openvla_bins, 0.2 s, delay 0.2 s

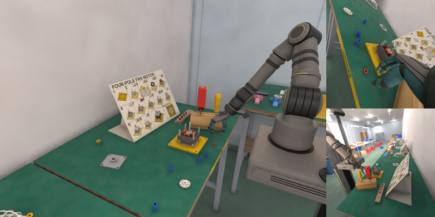R 261 118 1043, -1 92 40, -100 0 -2, 24, tips 13 21 104, 20 58 105, 5 57 105. Base. Camera 577, 1 -92 -40

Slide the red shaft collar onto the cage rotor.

124 143 125 127 127 126 73 128 128 128 128 128 128 128 128 128 128 128 128
